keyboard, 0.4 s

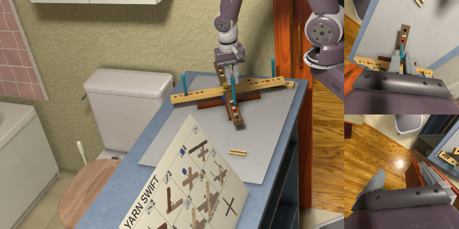R 589 767 1626, 0 100 0, -96 0 -29, 94. L 68 876 1423, 1 100 0, -99 1 -11, 15. Base. Camera 1078, -9 57 82, 99 16 0

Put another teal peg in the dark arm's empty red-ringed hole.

L> a4 f18 s2 x15
